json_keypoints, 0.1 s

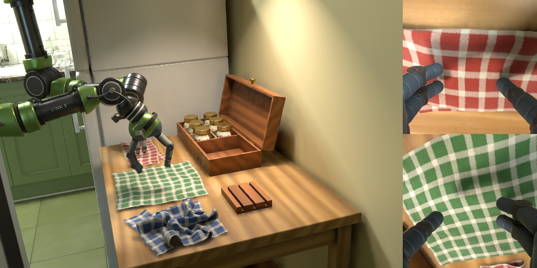R 434 -179 78, 8 -1 -100, -99 14 -8, 63, tips 0 -41 145, 12 39 147, -12 39 147. L 399 126 28, 0 -1 -100, -9 100 -1, 62, tips 0 40 145, 12 -39 147, -12 -39 147. Base. Camera 423 -1239 522, 14 93 -33, 98 -17 -7
{"right": {"points": [424.3, -177.3, 197.6, 474.9, -184.5, 81.4, 393.3, -172.7, 74.6], "thumb": [0.0, -40.7, 145.5], "index": [11.5, 39.1, 146.8], "middle": [-11.5, 39.1, 146.6]}, "left": {"points": [399.0, 127.8, 148.4, 395.2, 167.5, 28.0, 402.4, 85.4, 28.9], "thumb": [0.0, 40.4, 145.4], "index": [11.5, -39.3, 146.5], "middle": [-11.5, -39.1, 146.5]}, "base": [0.0, 0.0, 0.000]}

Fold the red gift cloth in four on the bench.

{"right": {"points": [424.1, -177.2, 197.6, 475.0, -184.5, 81.4, 392.9, -172.6, 74.5], "thumb": [0.0, -40.5, 145.5]}, "left": {"points": [399.3, 128.5, 145.9, 395.4, 168.3, 25.5, 402.7, 85.9, 26.4], "thumb": [0.0, 40.7, 145.4], "index": [11.5, -38.9, 146.6], "middle": [-11.5, -38.9, 146.6]}}
